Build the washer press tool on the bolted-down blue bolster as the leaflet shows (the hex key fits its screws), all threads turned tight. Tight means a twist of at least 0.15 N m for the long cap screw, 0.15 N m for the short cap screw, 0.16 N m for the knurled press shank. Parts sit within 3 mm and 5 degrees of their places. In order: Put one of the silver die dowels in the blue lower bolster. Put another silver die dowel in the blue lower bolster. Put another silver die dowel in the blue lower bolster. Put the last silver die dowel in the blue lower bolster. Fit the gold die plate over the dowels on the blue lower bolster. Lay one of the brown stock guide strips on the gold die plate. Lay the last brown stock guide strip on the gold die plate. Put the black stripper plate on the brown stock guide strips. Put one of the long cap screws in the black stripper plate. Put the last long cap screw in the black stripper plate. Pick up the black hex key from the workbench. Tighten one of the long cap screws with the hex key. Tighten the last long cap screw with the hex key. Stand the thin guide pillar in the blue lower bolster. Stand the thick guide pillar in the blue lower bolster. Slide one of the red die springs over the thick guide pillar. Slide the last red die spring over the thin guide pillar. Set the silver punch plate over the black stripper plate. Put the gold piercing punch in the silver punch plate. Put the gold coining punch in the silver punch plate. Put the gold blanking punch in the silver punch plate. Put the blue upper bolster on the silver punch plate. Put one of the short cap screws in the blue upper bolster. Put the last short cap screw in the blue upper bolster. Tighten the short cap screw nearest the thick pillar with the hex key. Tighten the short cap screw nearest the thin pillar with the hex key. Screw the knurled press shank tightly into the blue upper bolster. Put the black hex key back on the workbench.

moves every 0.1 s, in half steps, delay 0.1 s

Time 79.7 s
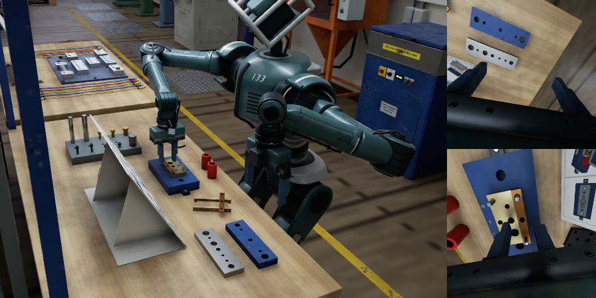C526 R463685600501600499417500444036e439611669 L532648491500600500559500419110e603618487

R551474453500416500500
R554492451500410500500e499490425
R554504449500410500500e501496421
R556512449500410500500e505502420
R556516449500408498500
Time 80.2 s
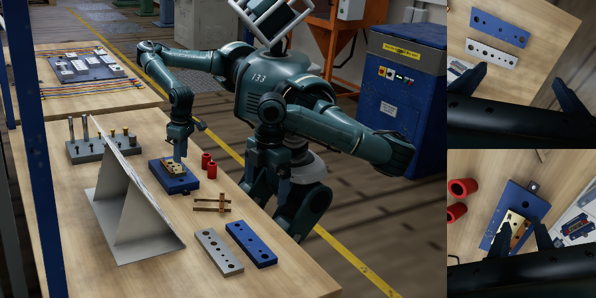C526 R477680588500600500480500402036e439609649 L532648491500600500559500419110e603618487

R554518451500408500500
R554518449500410500500
R556520449500410500500
R555520451500410500500
R553520451500410500500
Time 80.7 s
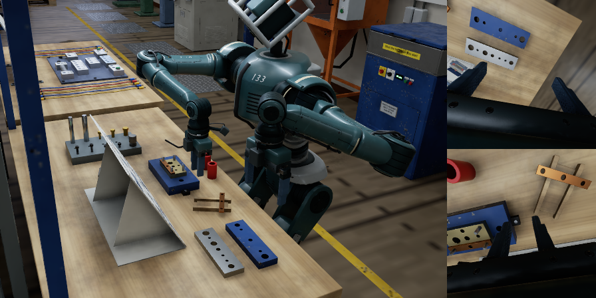C526 R492685575500600500560500420036e444613629 L532648491500600500559500419110e603618487

R554522451502410500500
R554524449502410500500
R553528453500414498500
R539532467500436498500
R521534481500462500500
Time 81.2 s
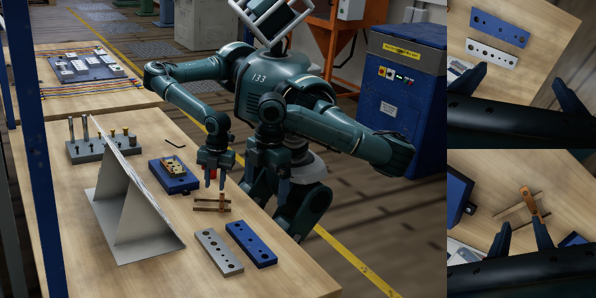C526 R506692562500600500599500486036e454618612 L532648491500600500559500419110e603618487

R507522491
R503508496498496500500
hold
hold
R505512505500500500500
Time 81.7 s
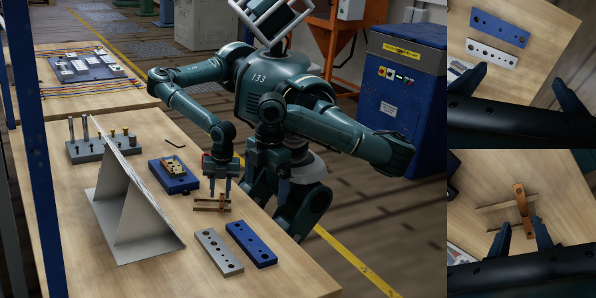C526 R507696560500600500600500497036e455620611 L532648491500600500559500419110e603618487

R513524508500498500500
R511532506
R506530503500498500500
R500518500
R500506500
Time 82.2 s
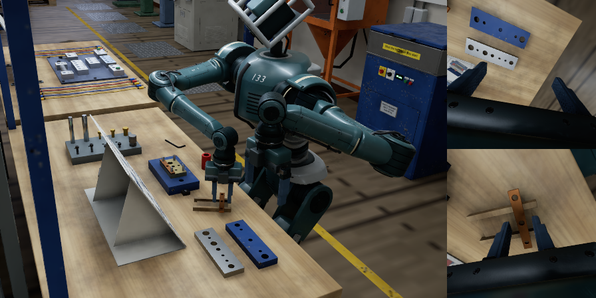C526 R509702562500600500600500499036e456623610 L532648491500600500559500419110e603618487

hold
R500500500500500500464
R500500500
hold
hold
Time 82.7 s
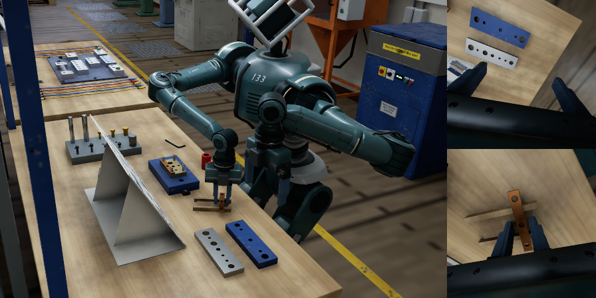C526 R509702562500600500600500499018e456624610 L532648491500600500559500419110e603618487

hold
hold
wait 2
R498482502500504500500
R495466507500512500500
R480460523500540500500
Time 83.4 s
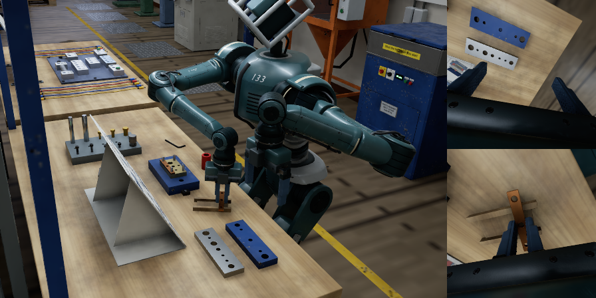C526 R509699562500600500600500495016e455622611 L532648491500600500559500419110e603618487

R464464539500568500500
R456468550498584500500
R456474552498588500500
R456476552500590500500
R456476552500590500500e470480566
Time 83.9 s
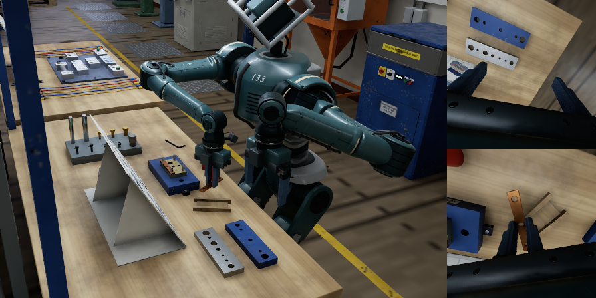C526 R498691574500600499572499430016e446617626 L532648491500600500559500419110e603618487

R454476554500592500500
R454476554500590500500
R456476554500590500500
R456476552500590500500
R456476552500590500500
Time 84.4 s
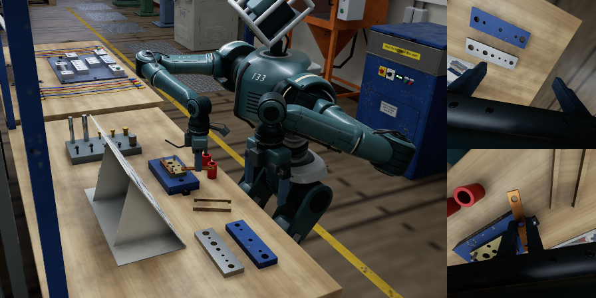C526 R486684588500600499497499400016e439614646 L532648491500600500559500419110e604618487

R454476552500590500500
R456480552500590500500e498486583
R456486552500590500500e502488583
R458498551500586500500e507498576
R461512545500578498500e508506570
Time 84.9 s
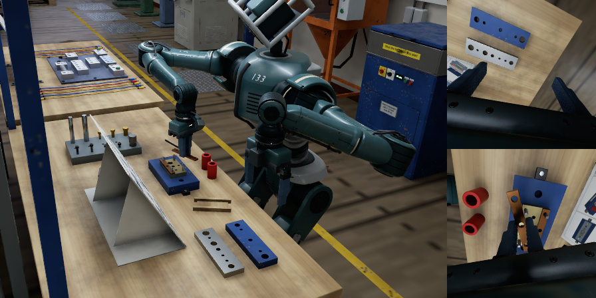C526 R474680602500600499425500434016e439611668 L532648491500600500559500419110e603618487

R473528531500552498500e508518540
R488534514502526500500
R497526506
hold
hold
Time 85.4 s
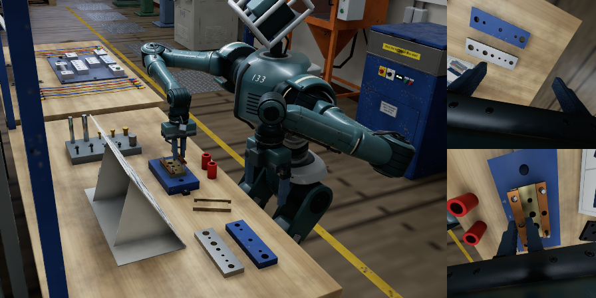C526 R471686606501600500411501455016e440615674 L532648491500600500559500419110e603619487

hold
R498502500498500500500
R498504502
R500506502
R500508502
R500512500
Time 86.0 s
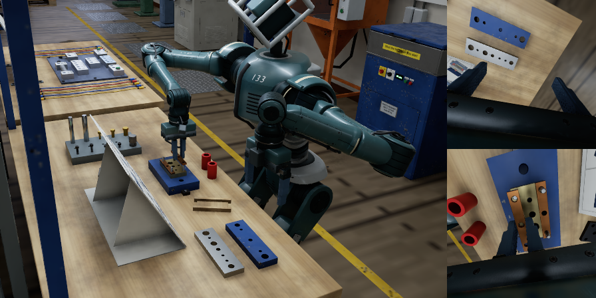C526 R471687607501600499411501455016e440616675 L532648491500600500559500419110e603619487

R498514500
R500510500
hold
hold
hold
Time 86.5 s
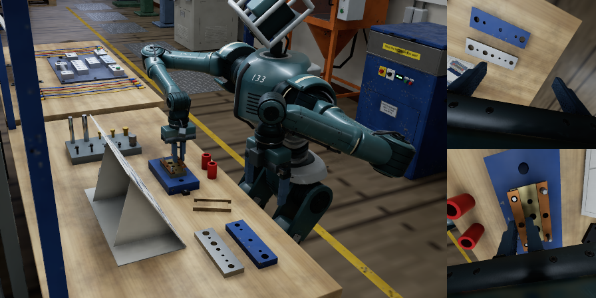C526 R470690607501600499411500455016e440617674 L532648491500600500559500419110e603619487

R500510500
R500520500
R500522500
R500516500
R500510500
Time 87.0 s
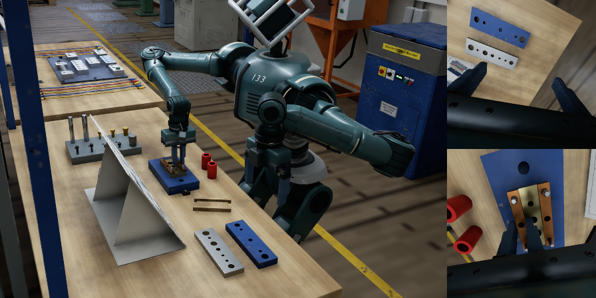C526 R470694607501600499411500455016e440619674 L532648491500600500559500419110e603619487

hold
hold
R500502500500500500513
hold
hold
hold
